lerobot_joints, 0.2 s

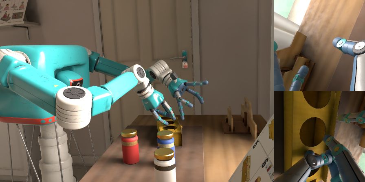R joints 63 33 -56 103 -133 74 -82, 531 -40 93, 48 33 -81, 84 -44 32, 0, tips 0 18 112, 18 0 130, 0 23 131, -22 0 129. L joints 65 22 -50 83 -148 57 -54, 641 -9 141, 70 -42 -58, -52 -85 -1, 60, tips 0 37 123, 93 0 111, 0 -36 123, -96 0 109. Torso joints 367. Base. Camera 659 -994 364, -24 96 -16, 97 23 -7
{"right_j1.pos": 63.3, "right_j2.pos": 33.4, "right_j3.pos": -55.8, "right_j4.pos": 103.1, "right_j5.pos": -133.2, "right_j6.pos": 74.0, "right_j7.pos": -82.2, "right_grip.pos": 0, "right_thumb_x.pos": 0.0, "right_thumb_y.pos": 18.4, "right_thumb_z.pos": 112.1, "right_index_x.pos": 17.9, "right_index_y.pos": 0.0, "right_index_z.pos": 130.3, "right_middle_x.pos": 0.0, "right_middle_y.pos": 23.2, "right_middle_z.pos": 131.0, "right_ring_x.pos": -21.8, "right_ring_y.pos": 0.0, "right_ring_z.pos": 128.8, "left_j1.pos": 65.3, "left_j2.pos": 22.4, "left_j3.pos": -49.6, "left_j4.pos": 83.1, "left_j5.pos": -147.6, "left_j6.pos": 57.3, "left_j7.pos": -54.2, "left_grip.pos": 47, "left_thumb_x.pos": 0.0, "left_thumb_y.pos": 36.8, "left_thumb_z.pos": 123.5, "left_index_x.pos": 93.4, "left_index_y.pos": 0.0, "left_index_z.pos": 111.1, "left_middle_x.pos": 0.0, "left_middle_y.pos": -36.3, "left_middle_z.pos": 123.1, "left_ring_x.pos": -96.2, "left_ring_y.pos": 0.0, "left_ring_z.pos": 108.6, "t1.pos": 366.5, "forward.pos": 0.0, "left.pos": 0.0, "turn_left.pos": 0.0}

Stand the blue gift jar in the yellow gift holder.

{"right_j1.pos": 65.4, "right_j2.pos": 33.0, "right_j3.pos": -54.9, "right_j4.pos": 103.6, "right_j5.pos": -131.2, "right_j6.pos": 76.6, "right_j7.pos": -81.4, "right_grip.pos": 0, "right_thumb_x.pos": 0.0, "right_thumb_y.pos": 20.8, "right_thumb_z.pos": 110.2, "right_index_x.pos": 18.3, "right_index_y.pos": 0.0, "right_index_z.pos": 130.4, "right_middle_x.pos": 0.0, "right_middle_y.pos": 18.7, "right_middle_z.pos": 130.0, "right_ring_x.pos": -36.8, "right_ring_y.pos": 0.0, "right_ring_z.pos": 132.2, "left_j1.pos": 66.8, "left_j2.pos": 22.6, "left_j3.pos": -47.9, "left_j4.pos": 83.9, "left_j5.pos": -146.2, "left_j6.pos": 59.8, "left_j7.pos": -55.0, "left_grip.pos": 47, "left_thumb_x.pos": 0.0, "left_thumb_y.pos": 36.7, "left_thumb_z.pos": 123.5, "left_index_x.pos": 96.4, "left_index_y.pos": 0.0, "left_index_z.pos": 108.1, "left_middle_x.pos": 0.0, "left_middle_y.pos": -36.7, "left_middle_z.pos": 123.7, "left_ring_x.pos": -97.9, "left_ring_y.pos": 0.0, "left_ring_z.pos": 106.9, "t1.pos": 366.3, "forward.pos": 0.1, "left.pos": 0.0, "turn_left.pos": 0.0}
